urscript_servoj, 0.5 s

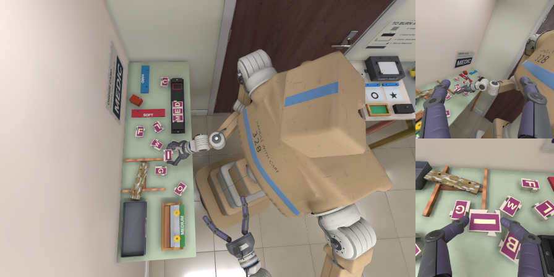R joints -12 0 -24 89 39 -33 95, 380 -256 71, 67 -23 -71, -32 -95 0, 55, tips 0 -36 146, 0 35 146. L joints 10 47 -14 127 -52 25 166, 278 97 438, 3 -100 -7, -91 -6 42, 126, tips 0 75 146, 0 -74 147. Torso joints 737. Base. Camera 389 77 1258, -18 -27 -95, -92 40 7
servoj([-0.2094, -0.0086, -0.4115, 1.5569, 0.6835, -0.5731, 1.6595]) # right
rq_move(144) # right
set_thumb([0.000, -0.036, 0.146]) # right
set_index([0.000, 0.035, 0.146]) # right
servoj([0.1761, 0.8217, -0.2413, 2.2160, -0.9008, 0.4375, 2.8919]) # left
rq_move(0) # left
set_thumb([0.000, 0.075, 0.146]) # left
set_index([0.000, -0.074, 0.147]) # left
set_torso([0.737])
set_base([0.000, 0.000, 0.0000])

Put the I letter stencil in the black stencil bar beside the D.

servoj([-0.2072, -0.0188, -0.4218, 1.5548, 0.7009, -0.5696, 1.6455]) # right
rq_move(174) # right
set_thumb([0.000, -0.021, 0.143]) # right
set_index([0.000, 0.015, 0.141]) # right
servoj([0.1613, 0.8355, -0.2278, 2.2084, -0.8966, 0.4607, 2.8831]) # left
set_base([0.026, -0.120, 0.1403])
